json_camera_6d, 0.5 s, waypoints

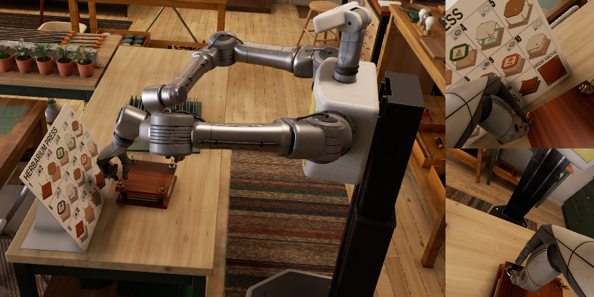R -171 30 1752, -30 74 60, 88 46 -13, 4, tips 16 36 134, 17 66 135, 7 47 80, -11 44 71. L -331 89 1645, 21 81 54, 98 -15 -15, 5, tips 16 -35 134, 17 -65 135, 7 -48 80, -11 -44 71. Base. Camera 1107, 6 -83 -55
{"right": {"position": [-0.171, 0.030, 1.752], "rotation": [0.376, -0.489, 0.787, 0.878, 0.460, -0.133], "gripper": 0.004, "thumb": [0.016, 0.036, 0.134], "index": [0.017, 0.066, 0.135], "middle": [0.007, 0.047, 0.080], "ring": [-0.011, 0.044, 0.071]}, "left": {"position": [-0.331, 0.089, 1.645], "rotation": [0.042, -0.559, 0.828, 0.976, -0.154, -0.154], "gripper": 0.005, "thumb": [0.016, -0.035, 0.134], "index": [0.017, -0.065, 0.135], "middle": [0.007, -0.048, 0.080], "ring": [-0.011, -0.044, 0.071]}, "base": [0.000, 0.000, 0.000]}

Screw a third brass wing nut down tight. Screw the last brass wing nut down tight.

{"right": {"position": [-0.171, 0.038, 1.757], "rotation": [0.032, -0.553, 0.833, 0.951, 0.274, 0.145], "gripper": 0.004, "thumb": [0.016, 0.036, 0.134], "index": [0.017, 0.066, 0.135], "middle": [0.007, 0.047, 0.080], "ring": [-0.010, 0.043, 0.072]}, "left": {"position": [-0.332, 0.099, 1.650], "rotation": [-0.299, -0.546, 0.783, 0.934, -0.334, 0.124], "gripper": 0.004, "thumb": [0.016, -0.035, 0.134], "index": [0.017, -0.065, 0.135], "middle": [0.007, -0.048, 0.080], "ring": [-0.011, -0.044, 0.071]}, "base": [0.000, 0.000, 0.000]}
